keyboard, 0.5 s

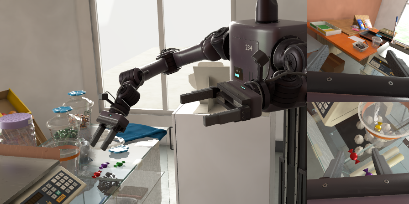R -219 536 1449, -51 69 -51, -70 1 72, 52. L 75 262 890, -95 7 -31, -32 -13 94, 110. Base. Camera 638, -2 26 96, 100 6 0

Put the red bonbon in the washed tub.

R> d9 f20 s10 k2 q2 j3
